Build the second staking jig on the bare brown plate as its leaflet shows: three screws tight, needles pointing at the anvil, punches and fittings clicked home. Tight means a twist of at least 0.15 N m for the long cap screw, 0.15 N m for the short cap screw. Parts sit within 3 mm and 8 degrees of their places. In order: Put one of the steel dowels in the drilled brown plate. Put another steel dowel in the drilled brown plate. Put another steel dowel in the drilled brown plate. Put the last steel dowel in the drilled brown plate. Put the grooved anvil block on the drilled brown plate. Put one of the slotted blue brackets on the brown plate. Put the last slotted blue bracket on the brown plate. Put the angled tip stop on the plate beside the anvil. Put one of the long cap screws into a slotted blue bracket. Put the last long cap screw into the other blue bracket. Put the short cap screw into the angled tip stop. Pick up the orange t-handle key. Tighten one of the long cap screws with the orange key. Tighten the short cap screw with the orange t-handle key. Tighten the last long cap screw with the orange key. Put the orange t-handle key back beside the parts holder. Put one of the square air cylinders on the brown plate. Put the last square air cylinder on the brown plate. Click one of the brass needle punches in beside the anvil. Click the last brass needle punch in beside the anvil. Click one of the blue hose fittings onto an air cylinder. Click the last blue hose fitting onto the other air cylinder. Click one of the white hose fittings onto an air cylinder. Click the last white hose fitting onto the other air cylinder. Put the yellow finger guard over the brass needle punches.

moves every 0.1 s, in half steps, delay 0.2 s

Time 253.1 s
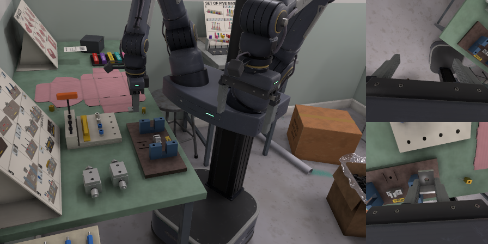C532 R469636484500600501475499597029e478513526 L541591400500600500425500566110e591510456

R538550422500492500500
R524556450500494500500
R511548479497496500500
R502530496
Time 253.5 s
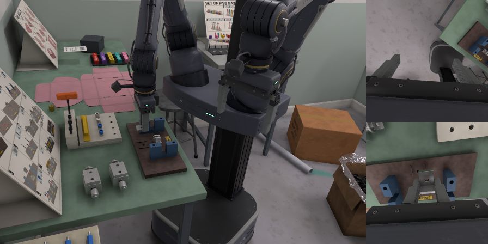C532 R478644463500600501468499595029e483521508 L541591400500600500425500566110e591510456

R498512501
hold
hold
R498504501490498497500
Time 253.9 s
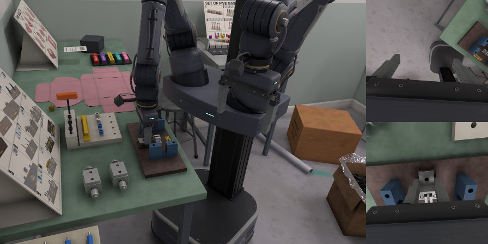C532 R480651460500600500466500594029e483526502 L541591400500600500425500566110e591510456

R498510501483498495500
R500510503
R500506503496500498500
R498504504
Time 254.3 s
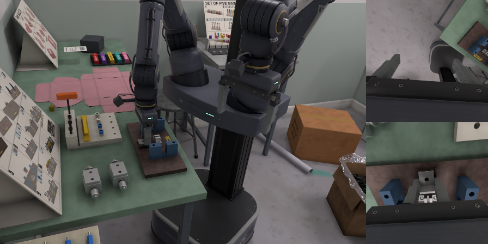C532 R479652460502600494466507594029e481526503 L541591400500600500425500566110e591510456

R499502506500500500500
R501502504507500502500
R500502503514500504500
R501502502511500504500
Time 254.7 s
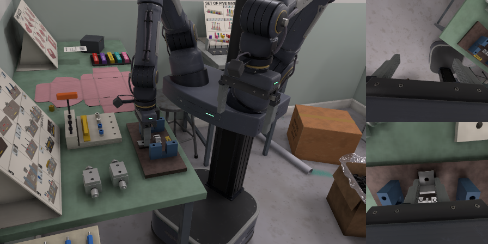C532 R479654460503600492466508594029e480526503 L541591400500600500425500566110e591510456

R501502502505500503500
hold
hold
R498502501500500500514
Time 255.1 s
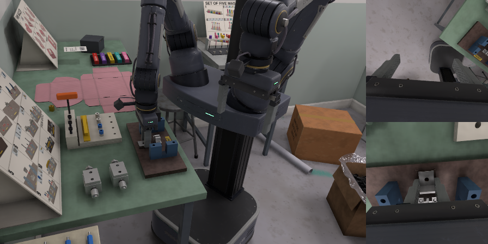C532 R480654460500600500465500594029e483528500 L541591400500600500425500566110e591510456

R498502501500500500510
hold
hold
hold
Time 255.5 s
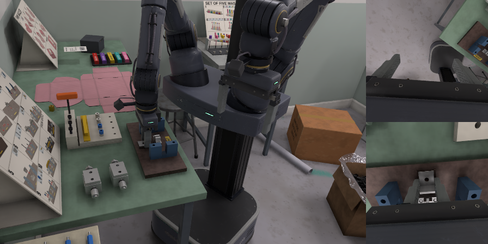C532 R480654460500600500465500594034e483528500 L541591400500600500425500566110e591510456

hold
R500494503
R500468503
R498442504
R478436502
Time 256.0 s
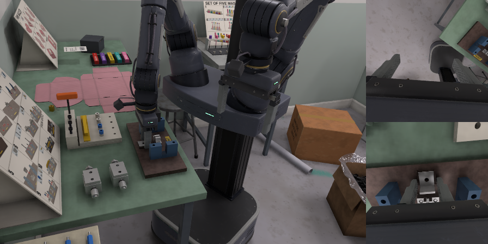C532 R479654460500600500465500594039e483528500 L541591400500600500425500566110e591510456

R452444500
R419460498
R398478499502500499488
R389488498
